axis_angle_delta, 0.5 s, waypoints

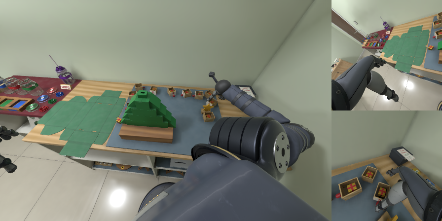R 303 -685 90, 33 -8 -94, -24 -97 0, 96, tips 15 -12 123, 24 104 125, 6 106 125, -10 41 64, -22 40 58. L 460 180 332, 0 0 -100, -100 0 0, 96, tips 15 12 123, 21 -106 124, 4 -106 125, -13 -107 122, -28 -104 102. Base. Head -42 50. Camera 108 -52 619, 48 -43 -77, -67 -74 0

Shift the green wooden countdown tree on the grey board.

right position: 2.5 7.5 5.9; rotation: 0.01 0.33 0.94 16.0; gripper: 8.4; thumb: 0.0 1.0 0.1; index: 0.1 -0.3 0.1; middle: 0.0 -0.9 0.0; ring: 0.0 -0.1 0.2; little: 0.1 0.0 0.1
base: 0.0 0.0 0.0
